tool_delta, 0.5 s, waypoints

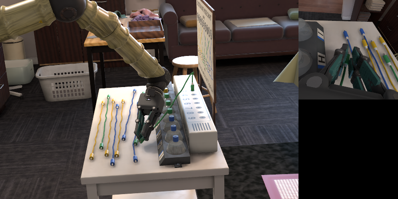R -63 664 1546, -29 61 -73, -92 3 39, 13. Base. Camera 1515, -2 33 94, 100 6 0

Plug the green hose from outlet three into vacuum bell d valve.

R548520390491455549487 B500500500
